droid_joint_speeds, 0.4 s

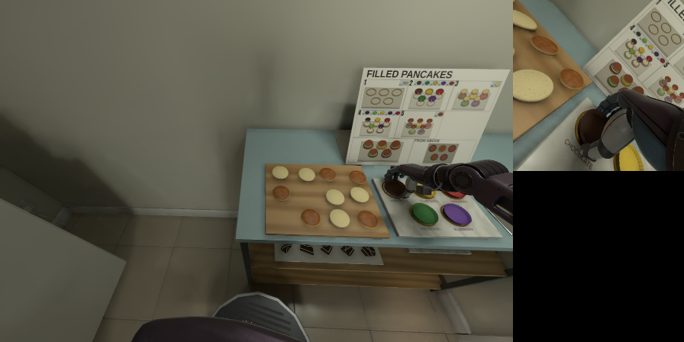R joints 78 64 -92 89 81 -40 6, 555 -294 28, 0 0 -100, 93 38 0, 57, tips 13 5 104, 18 74 105, 4 75 105, -11 72 102, -23 71 92. Torso joints 642. Base. Camera 124 18 508, 61 18 -77, 28 -96 0

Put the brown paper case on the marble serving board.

[0.00, 0.00, 0.00, 0.01, -0.01, 0.00, 0.01, 0.28, 0.000, -0.005, 0.000, 0.000, 0.006, 0.000, 0.000, 0.004, 0.000, 0.000, 0.003, 0.000, 0.000, 0.003, 0.000, 0.000, 0.000, 0.000, 0.000]
